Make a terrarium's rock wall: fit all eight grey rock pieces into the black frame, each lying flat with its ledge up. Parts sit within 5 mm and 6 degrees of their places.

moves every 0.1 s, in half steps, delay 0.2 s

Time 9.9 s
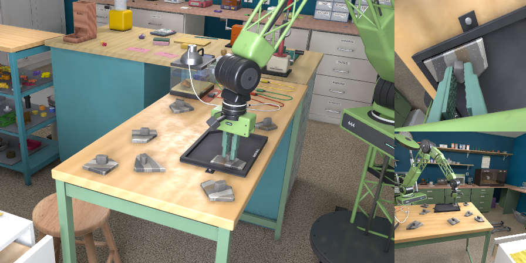C524 R528632506500600500413500550014e592482549

hold
R500504500
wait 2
R500502500500500500532
R500500500
R500496500
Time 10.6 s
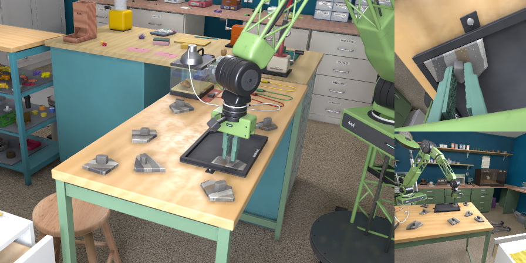C524 R528633506500600500413500550014e591483549

R500492500
R500486500
R499476503
R500462509500502500500
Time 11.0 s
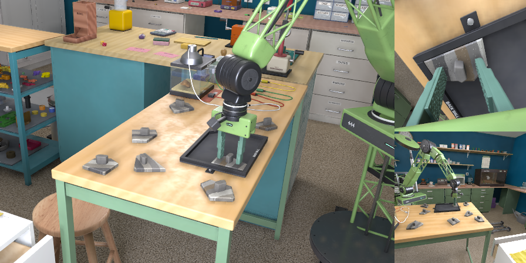C524 R528632506500600500413500550046e592482549

R501452522500504500500
R500460553500508500500
R502474584500512500500
R501490610499518498500
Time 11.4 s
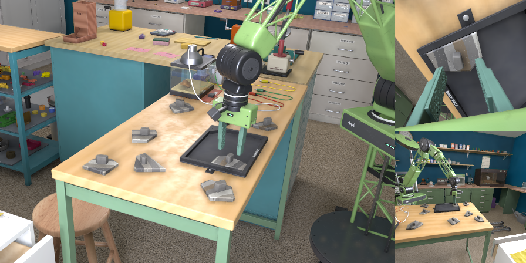C524 R528625508500600500414500551046e595478552

R503496623500520500500
R501500631502520499500
R504498631502520499500
R504500631500520500500
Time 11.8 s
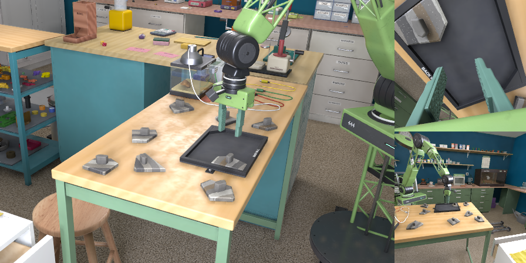C524 R529621530500600499421500561046e596471566

R504500631500520500500
R501504631502520499500
R502508628502520499500
R503514614502514499500
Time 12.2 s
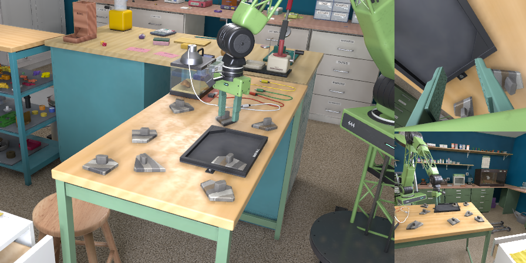C524 R530621558500600499431501572046e596466583

R503518595502510499500
R501520562
R500516532501502502500
R501508511
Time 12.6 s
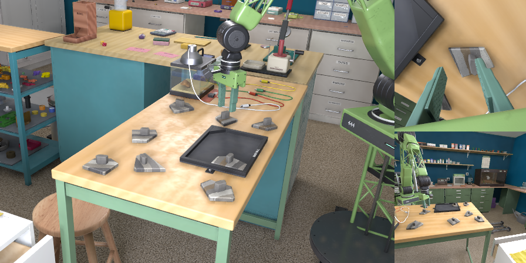C524 R530624583501600500440501580046e594465596

hold
hold
hold
hold
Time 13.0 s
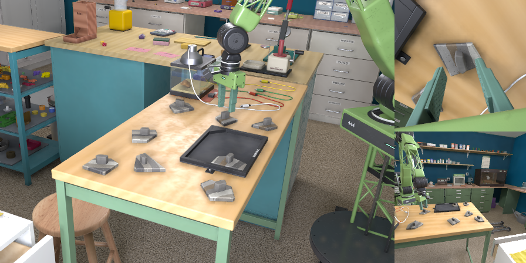C524 R531626587500600500440500580046e593466598

hold
R497514499
R496528500
R497536499500498500500
R499532498
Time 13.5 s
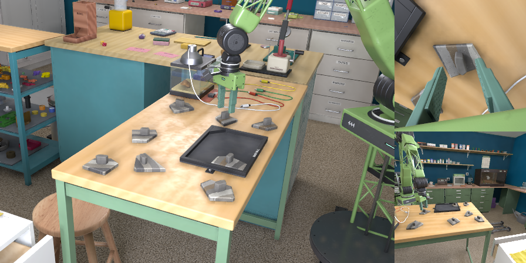C524 R530628587500600500440500580046e592466598

R499522498
R500514500
hold
hold
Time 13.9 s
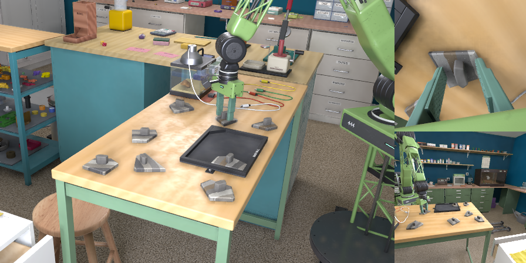C524 R530634587500600500440500580046e587470597

hold
R500500500500500500462
hold
hold
hold
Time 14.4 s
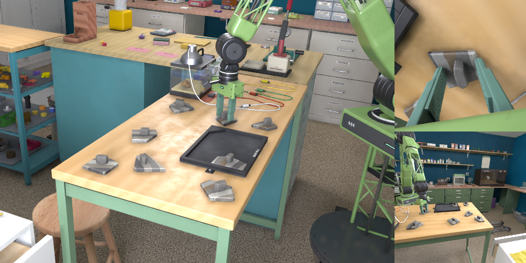C524 R530634587500600500440500580043e586471597

hold
hold
R500498500
R500484500
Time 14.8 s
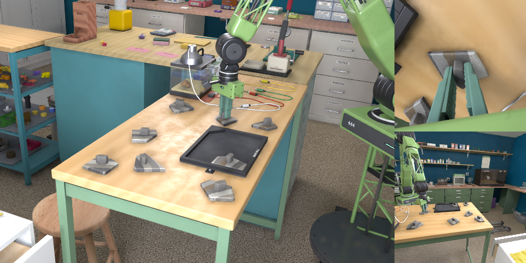C524 R530634587500600500440500580014e586471597

R500464500
R505446493500498500500
R509438479500494500500
R521448451500484500500
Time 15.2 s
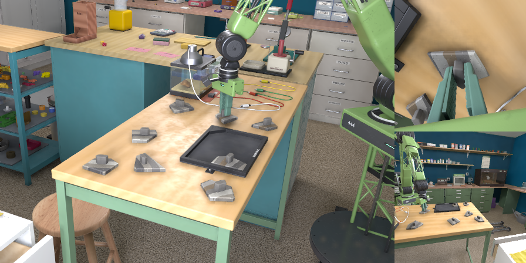C524 R530631587500600500440500580014e589469598

R531468425500474500500
R540488401500468500500
R547496388500464500500
R550498386500466500500
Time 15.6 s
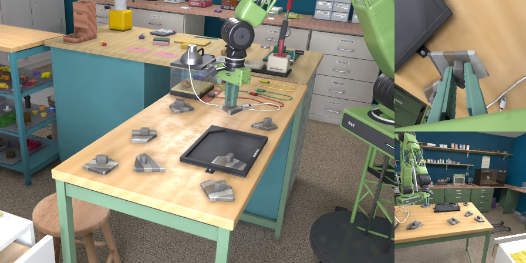C524 R534620577500600500431500572014e599463593

R547500393499472498500
R537506416499482498500
R525514442499490498500
R513526470
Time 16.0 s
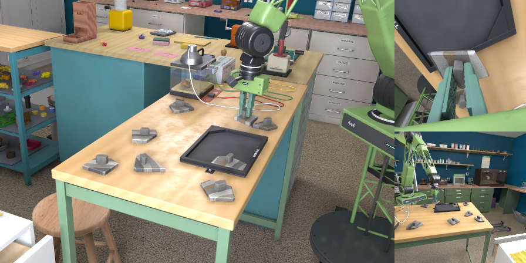C524 R544620553500600501416499554014e605462579

R503538489
R500536500
R500526500
R502514499
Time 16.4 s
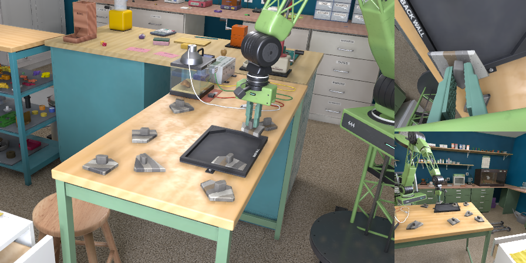C524 R547625545501600500413500550014e603465573

R500506500
hold
hold
hold
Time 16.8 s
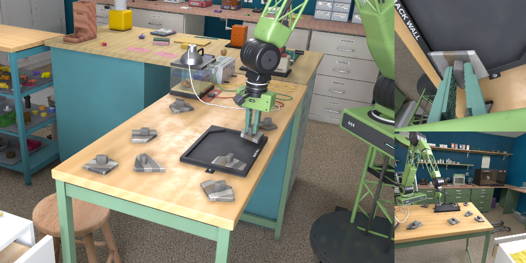C524 R547629545501600500413500550014e601467571

R500504500498498501500
R498508501
R498510501
R500510500
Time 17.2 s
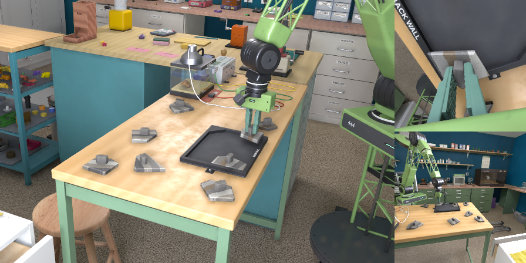C524 R547629545500600499413500549014e600467572

R503510501
R503510501
R503508501
R503508501
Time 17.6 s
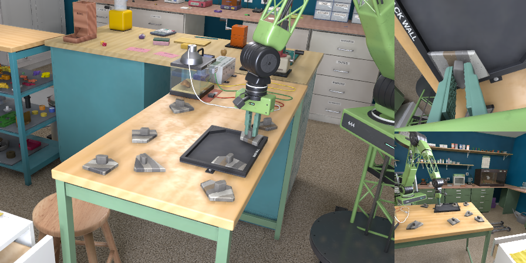C524 R548632545500600499413500549014e599468571

hold
R501502502
R501500502500498500500
hold
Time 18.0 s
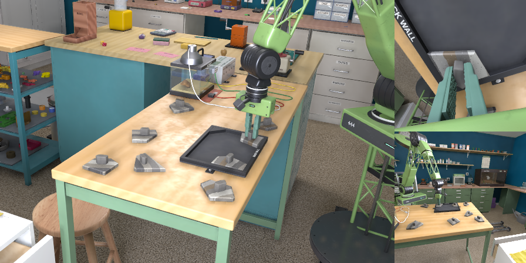C524 R548633545500600499413500549014e598469570

R501500502500498500532
hold
hold
R500496500
R500494500
